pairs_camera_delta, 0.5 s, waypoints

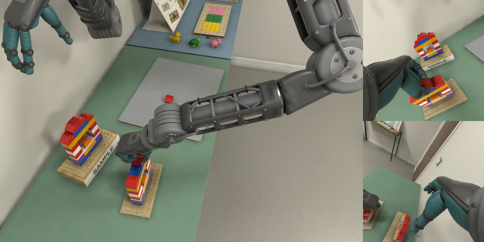R -288 -147 549, 0 64 77, -47 68 -57, 96, tips 15 -12 123, 21 106 124, 4 106 125, -13 107 122. L -129 107 737, -1 64 77, 99 13 -9, 25, tips 14 -26 124, 23 -66 126, 5 -67 125, -11 -43 56. Base. Camera 800, 0 -64 -77

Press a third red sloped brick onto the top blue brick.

R: position x=+0 y=-1 z=+0 | L: position x=+2 y=+4 z=+6 rotation rx=+0.1 ry=+0.3 rz=-0.1 grip=-15 thumb thumb_x=+4 thumb_y=-31 thumb_z=-12 index index_x=-1 index_y=+17 index_z=-6 middle middle_x=+0 middle_y=+14 middle_z=-6 ring ring_x=+0 ring_y=+0 ring_z=+0 | base forward=+0 left=+0 turn_left=+0.0
